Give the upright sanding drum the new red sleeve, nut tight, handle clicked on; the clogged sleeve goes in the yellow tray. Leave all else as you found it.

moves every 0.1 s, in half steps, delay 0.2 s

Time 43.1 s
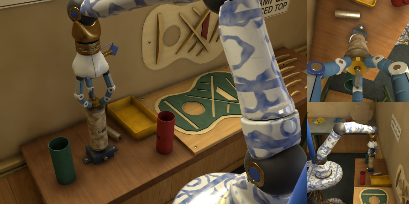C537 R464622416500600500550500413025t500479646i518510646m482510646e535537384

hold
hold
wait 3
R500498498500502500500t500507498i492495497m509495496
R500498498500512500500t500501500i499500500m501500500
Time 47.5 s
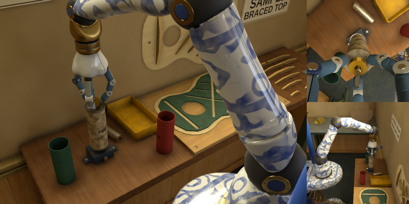C537 R464622416500600500586500449037t500474647i523513646m477514646e519536362

R500500500500490500500t500509496i490494495m511493495
R500500500500454500500t500514493i484491491m517490491
R500498500500416500500t500511495i488493494m514492493
R500498500500396500500t500509496i491493495m511493494
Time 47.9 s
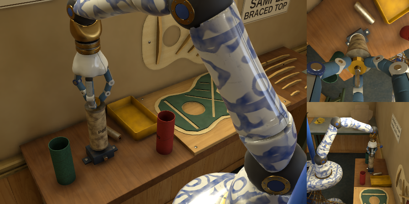C537 R464622416500600500590500457026t500479646i517510645m481511646e520536362

R500498498500390500500t500510495i490492494m513493493
R500498498500388500500t500512494i488491493m515492492
R502498500498390500500i486491492m515491492
R502498500498390500500
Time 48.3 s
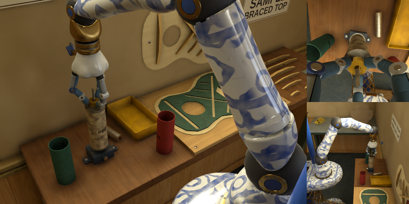C537 R464621416500600501594500533025t500479646i517510645m482511646e522535364

R502498498500388502500i486491493
R502498498500388502500
R502498498498388500500
R502498498498388500500
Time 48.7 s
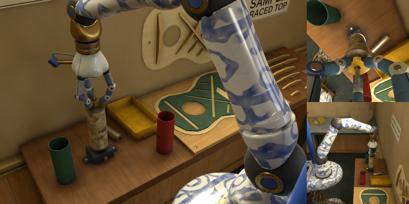C537 R464621416500600500539500592025t500479646i517510645m482511645e524535367

R502498500500390500500
R502498500500390500500
R502498500500388500500
R502498500500388500500
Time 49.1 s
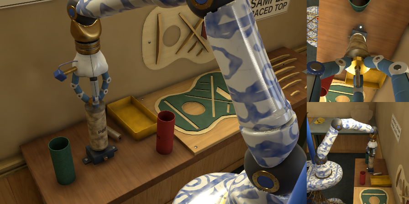C537 R464621416500600500458500591025t500479646i517510645m482511645e527534370

R502498500498390500500
R502498500498390500500
R502498500500388500500
R502498500500388500500
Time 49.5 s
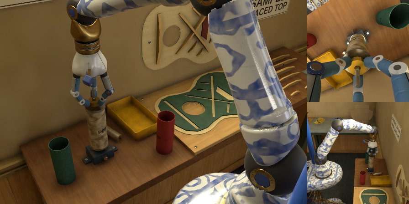C537 R464621416500600500404500529025t500479646i517510645m482511645e529535373

R502498500500390500500t500512495i487490492m514490492
R502498500500388500500
R502498500500388500500
R502498502500390500500
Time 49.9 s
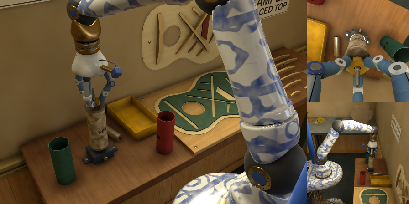C537 R464621416500600500415500448025t500479646i517510645m482511646e531535376

R502498502500390500500
R500498500500388500500
R500500500498390502500
R500500500498390502500
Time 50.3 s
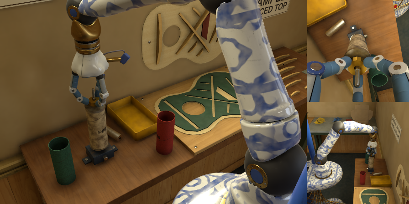C537 R464621416501600500481500402025t500479646i517510645m482511645e533536380

R500498500500396500500e508502510
R500494500500434500500
R500492500
R500494500t500511495i491492495m511492494
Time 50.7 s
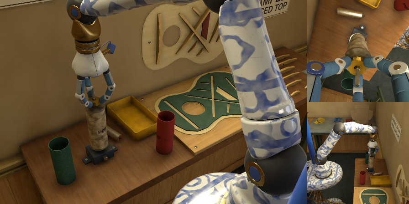C537 R464621416500600500555500417025t500479646i517509645m482511645e535537383

Rt500509496i493493496m509493495
R500498500500500500500
hold
Rt500507497i494495497m507495497
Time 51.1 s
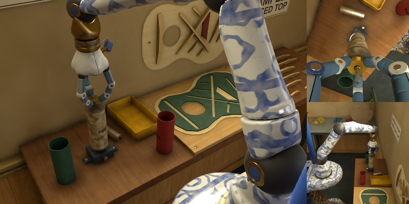C537 R464620416500600500558500419026t500478646i517509645m482510645e535537383

R500504500500498500500t500502499i498498499m502498499
R500506500t500499500i501500500m499500500
R500506500t500499500i501501500m499501500
R500504500500504500500t500498500i501501500m499501500
R500502500500514500500t500498500i502501500m498501500
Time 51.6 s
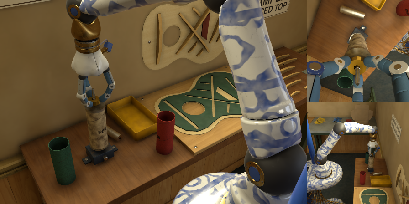C537 R464621416500600500559500419028t500477646i518510645m481511646e535537384

R500502500500528500500t500494500i505503500m495503500
R500500500502546500500t500489500i511506500m489506500
R500500500502560500500t500486501i513508501m487507501
R500502500500568500500t500490500
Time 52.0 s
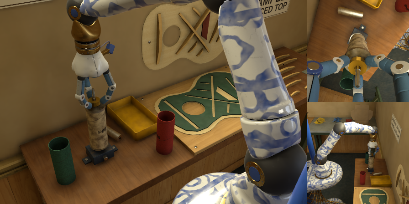C537 R464621416500600500550500413034t500474646i521511646m479513646e535537383

R500504500500566500500t500494500i506504501
R500508500500544500500i503502500
R500516498500520500500
R502528500500512500500i501501500
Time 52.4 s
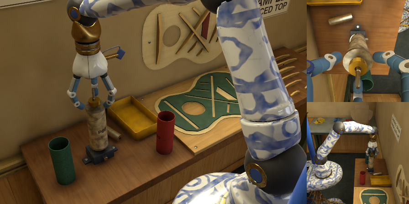C537 R464622416500600500504500400061t500461647i533519646m467519647e533536381

R502536500500512500500
R500532500500510500500
R500522500500508500500
R500510500
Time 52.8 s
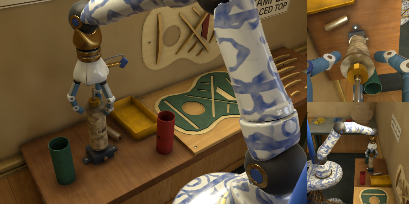C537 R464628416500600500491500400063t500460647i534520646m466520647e532537381

hold
hold
Rt500503500i498499500m503498500
Rt500508500i493496500m508496500
Rt500512500i490494500m510494500
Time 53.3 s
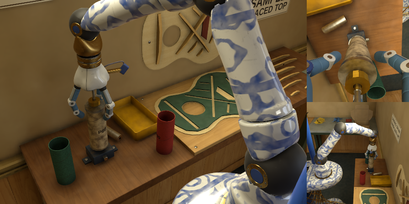C537 R464631416500600500487500401063t500460647i535520647m466520647e531538382

Rt500503499i496498499m504498499
Rt500511496i486492495m515491494
Rt500522491i473485486m529483485
Rt500529486i465480479m536479477
R502494500t500528487i466481480m535479478
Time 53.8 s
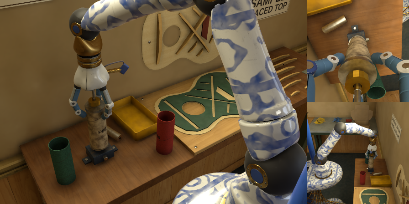C537 R464631416500600500487500401049t500467646i528516646m472516646e531538382

R500490500i467481481
R500486500t500527488
R500482500
R500470500
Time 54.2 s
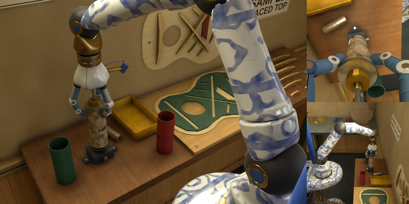C537 R464629416500600500487500401048t500468645i527516646m473516646e531537382

R500450500
R502422498
R500412500
R500398502
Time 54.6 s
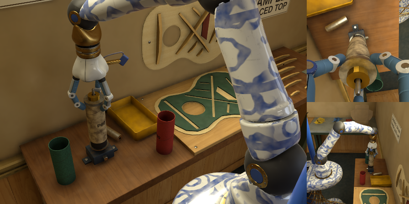C537 R464622416500600500487500401047t500468645i527515646m474517646e532536380

R500390500
R500390500
R500390502
R500396502
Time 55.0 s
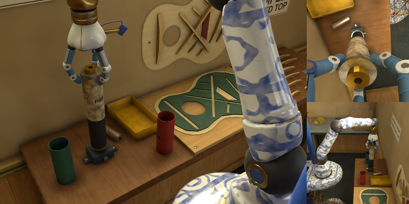C537 R464600416500600500487500401047t500469645i527515646m474517646e535533377

R502410504
R509440516
R520472533
R534508554
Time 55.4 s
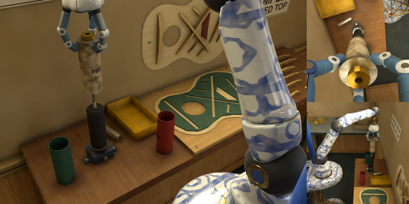C537 R465579417500600500487500401047t500469645i527515646m474517646e533534376

R541538566
R545560570
R545570570500502500500
R545576566
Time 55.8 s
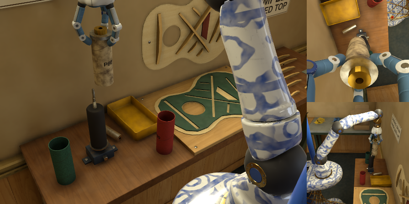C537 R472582428500600500487500401046t500469645i527515646m474516646e535535380

R543580564
R541582562
R537584558
R536586554
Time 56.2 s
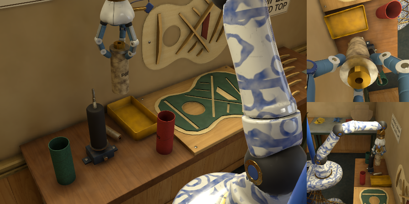C537 R481600443500600499486499401046t500469645i527515646m474516646e539537386

R534588550502502500500
R528584539i467482480m533480479
R519572529
R511552517
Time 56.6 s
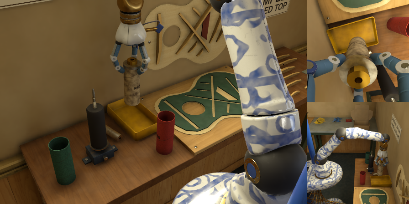C537 R489619455500600500486500401046t500469645i527515646m474516646e541541394

R504532506
R500514500
hold
hold
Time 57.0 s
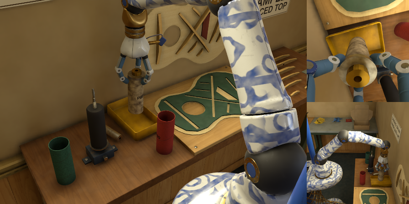C537 R491630458500600500486500401046t500469645i527515645m474516646e541545398

hold
R500506500
R500516500
R500532500
R502542498
R502540498
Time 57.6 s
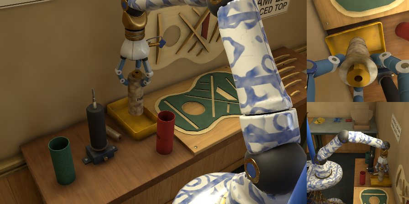C537 R491632458500600500486500401046t500469645i527515645m474516646e541545399

R500532500
R500522500
R500512500
hold
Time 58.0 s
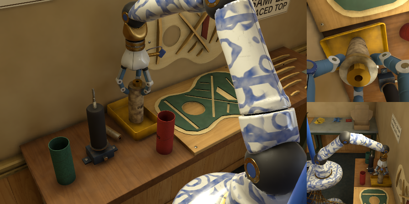C537 R491640458500600500486500401046t500469645i527515645m474516646e540548401

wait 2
Rt500521491i474486487m526484486
R500500500500498500500t500507498i491495497m509494497
Rt500499500i500500501m500500501
R500498500500502500500t500499500i501500500m499501500
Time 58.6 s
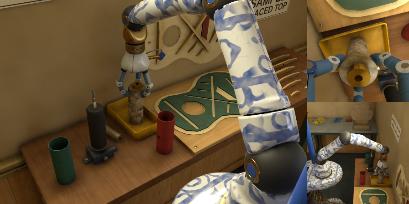C537 R491642458500600500486500401046t500469645i527515645m474516646e540548401

R500498500500502500500t500499500i501500500m499501500
R500500500500498500500t500498499i501501499m499501499
R500498500500498500500t500495500i505503500m495503500
R502496500500502500500t500487501i512507500m488506500
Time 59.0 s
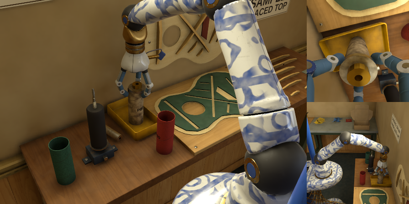C537 R491642458500600500485500401052t500466646i529516646m471518646e540548401

R500488500m488506500
R500478500
R502454498
R506436492m499500500
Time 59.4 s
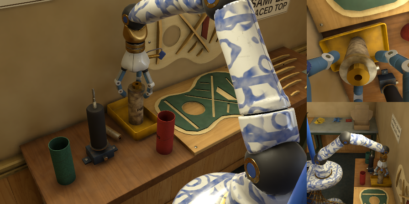C537 R491641458500600500485500401073t500455646i538521646m462523646e540548401

R519440473t500499500
R534456452i501501501
R549478432
R556498421
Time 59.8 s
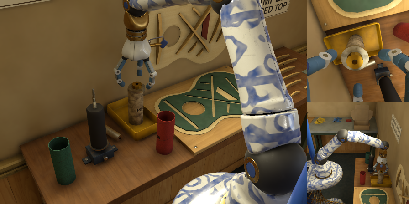C537 R493629455500600501485501401079t500453646i541523646m459524646e543542396

R558512419
R558520421
R554524426
R547524434
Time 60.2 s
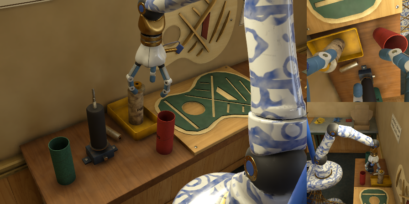C537 R504628439500600501485501401080t500452646i542524647m459524646e550532381

R534518454
R521512471
R509506488
R502502496
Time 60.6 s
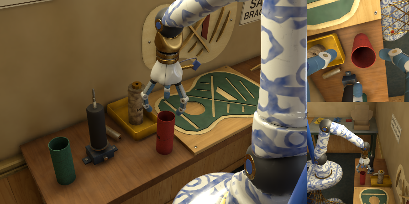C537 R514633425500600501485501401080t500452646i542524647m459524646e554527369

hold
hold
R498508500t500506500i495497500m505497500
R496520500t500511500i490495500m510494500
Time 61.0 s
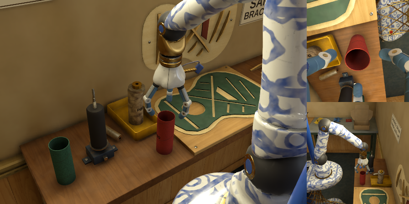C537 R515634424500600500485500401080t500452646i542524647m459524646e554526368

R498534500t500512500i489494500m510494500
R500544498t500512500i489494500m510494500
R500538498t500512500i489494500m510494500
R500526500t500511500i490494500m510494500
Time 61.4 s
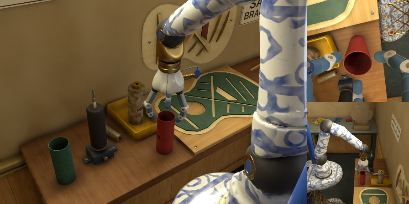C537 R515639424500600500486500401059t500463647i533519647m467519646e554527371

Rt500502499i495497498m504498499
Rt500508496i486492494m513493495
Rt500515493i478488489m521489490
R500502500t500517493m522489490
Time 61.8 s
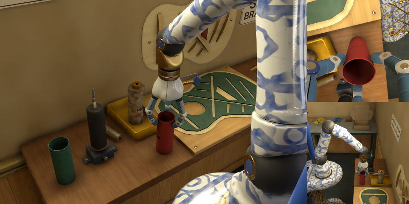C537 R515644424500600500486500401050t500468647i529516647m470516647e553529375

Rt500516494
Rm521490491
R500498500
R500488500
R498472500
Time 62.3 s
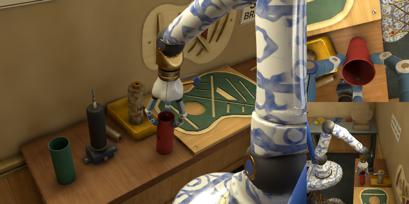C537 R515644423500600500485500401048t500469646i528516646m472516646e553529375

R494446500
R488424497
R474410497
R460408494498502500500
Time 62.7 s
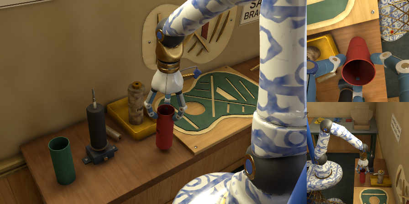C537 R514635423500600501485501401048t500469646i528516646m472516646e554527371

R448408494
R444410493500502500500
R440414493500502500500
R438416491498504500500
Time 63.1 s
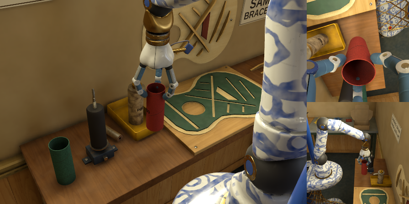C537 R505615422500600500484500401048t500469646i528516646m472516646e554525364

R436418491
R434420491500502500500i478490491m521490491
R430422491500502500500
R428426491
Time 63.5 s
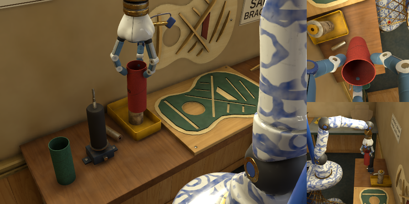C537 R492597420501600500482500402048t500469646i528516646m472516646e551526364

R426428491500502500500
R424434490500504500500
R426452491
R434474491498502502500
